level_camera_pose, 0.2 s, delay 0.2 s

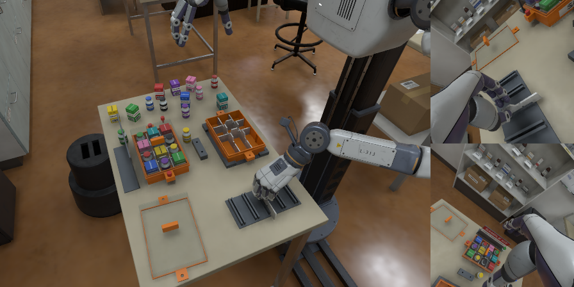R -21 300 619, 0 100 0, -90 0 -43, 96, tips 15 -12 123, 21 106 124, 4 106 125, -13 107 122, -28 104 102. L 148 701 477, 0 100 0, 92 0 40, 10, tips 15 -34 124, 24 -60 125, 6 -58 126, -10 -40 66, -21 -40 59. Base. Camera 761, 0 72 69, 100 0 0
R495575405500600500410500457096t500500500i500500500m500500500r500500500l500500500 L537675369500600500592500540010t500500500i500500500m500500500r500500500l500500500 B500500500

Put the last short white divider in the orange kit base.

L537677369500600500592500540000t500494500i500508500m500508500
